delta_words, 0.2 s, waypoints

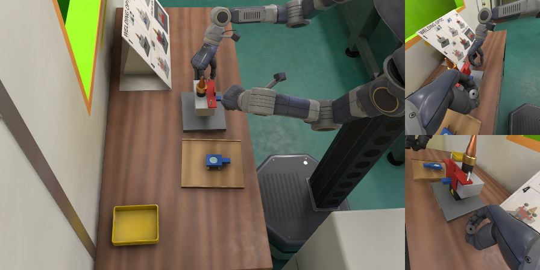R 80 1073 968, 21 95 -24, -74 -1 -67, 17, tips 16 30 124, 25 61 126, 7 61 125, -10 42 56, -22 41 51. L 176 955 761, 22 95 21, 68 0 -73, 17, tips 15 -31 124, 24 -62 125, 6 -64 125, -10 -43 56, -22 -42 51. Base. Camera 1093, 4 83 56, 100 -5 0

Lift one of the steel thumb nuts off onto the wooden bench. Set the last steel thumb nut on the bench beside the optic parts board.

R down 5 tipaway 0 close 15t502515496i498491497m500494498r500499501l500500500 L right 7 down 46 near 2 cw 3 close 15t501487496i499507498m500508497r500500500l500500500 B500500500
